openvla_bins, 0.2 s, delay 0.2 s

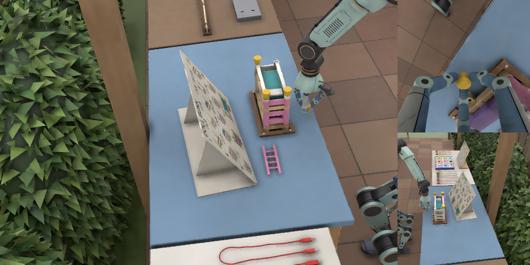R 377 -94 1600, 9 69 71, -98 19 -5, 21, tips 0 -19 146, 16 9 146, -15 9 146. Base. Camera 1164, -10 -70 -71

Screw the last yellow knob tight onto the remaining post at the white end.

126 107 122 125 95 94 11 128 128 128 128 128 128 128 128 128 128 128 128
